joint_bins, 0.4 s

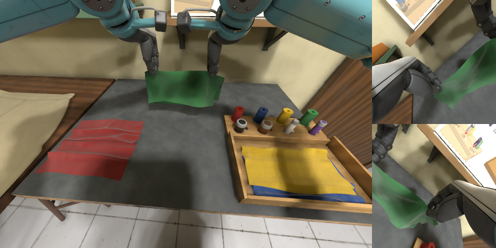R joints 127 20 -78 96 63 -95 72, 632 -44 190, 14 -1 -99, 99 0 14, 0, tips 16 40 124, 22 54 125, 4 53 124. L joints 134 36 -86 104 70 -86 69, 633 131 191, 14 0 -99, -99 0 -14, 0, tips 16 -40 124, 21 -54 125, 4 -53 124. Torso joints 85. Base. Head 4 46. Camera 260 6 352, 69 5 -72, 7 -100 0

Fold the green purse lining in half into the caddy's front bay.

133 142 137 142 137 119 127 0 128 128 128 128 128 128 128 128 128 136 118 134 129 135 116 136 0 128 128 128 128 128 128 128 128 128 128 128 128 128 128 128
